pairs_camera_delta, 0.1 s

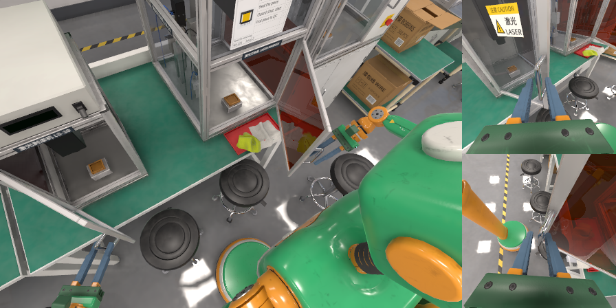R 295 14 794, -68 55 48, -41 -83 37, 25. L -337 246 593, 1 -66 75, 99 8 6, 25. Camera 1663, 10 -45 -89

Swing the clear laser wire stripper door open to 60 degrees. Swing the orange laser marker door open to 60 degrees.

R: position x=+1 y=+0 z=-1 rotation rx=+0.2 ry=-0.1 rz=+0.1 | L: position x=+1 y=+0 z=-2 rotation rx=+0.1 ry=-0.1 rz=+0.0
